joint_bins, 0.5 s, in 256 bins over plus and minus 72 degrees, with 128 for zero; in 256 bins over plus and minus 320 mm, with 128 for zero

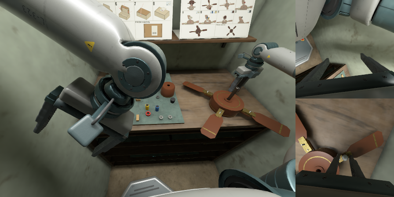R joints 81 76 -80 75 -93 91 0, 548 -687 72, 0 0 -100, -1 -100 0, 38. L joints 130 4 -96 136 -40 102 -79, 276 147 290, 2 71 -70, 30 67 68, 128. Torso joints 711. Base. Camera 133 -19 556, 67 -13 -73, -19 -98 0

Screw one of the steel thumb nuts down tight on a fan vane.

127 128 130 128 128 129 23 75 128 128 128 128 128 128 128 255 128 128 128 128
